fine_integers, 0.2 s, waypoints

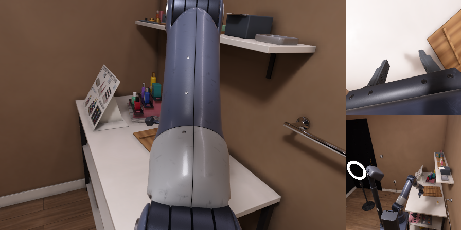R 562 -230 130, 32 3 -95, 91 -30 29, 70. Base. Camera -86 113 605, 80 -45 -40, -46 -88 7
56183,-23046,13000,23690,17550,4130,6964,0,0,0

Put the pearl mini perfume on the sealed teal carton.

55083,-29226,13025,25529,15280,4716,6964,1,0,-1
